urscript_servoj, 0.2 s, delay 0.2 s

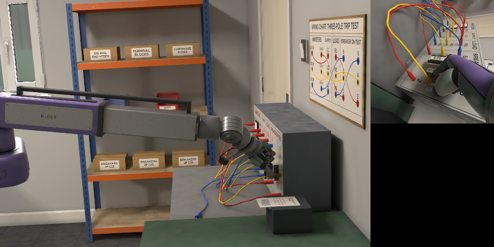R joints 22 82 253 43 -49 -122, 879 -239 932, 58 -35 -73, 43 90 -9, 0, tips 16 36 122, 16 60 122, 7 33 70, -8 29 64, -18 31 57. Torso joints 697. Base. Camera 111 -1605 1391, 33 93 -18, 94 -34 -5
servoj([0.3855, 1.4378, 0.253, 0.7482, -0.8608, -2.1313])
rq_move(255)
set_thumb([0.016, 0.036, 0.122])
set_index([0.016, 0.060, 0.122])
set_middle([0.007, 0.033, 0.070])
set_ring([-0.008, 0.029, 0.064])
set_little([-0.018, 0.031, 0.057])
set_torso([0.697])
set_base([0.000, 0.000, 0.0000])

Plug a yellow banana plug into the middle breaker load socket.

servoj([0.3856, 1.4370, 0.253, 0.7475, -0.8613, -2.1316])
rq_move(236)
set_thumb([0.016, 0.027, 0.122])
set_index([0.015, 0.069, 0.123])
set_middle([0.007, 0.033, 0.075])
set_ring([-0.008, 0.030, 0.069])
set_little([-0.017, 0.031, 0.061])
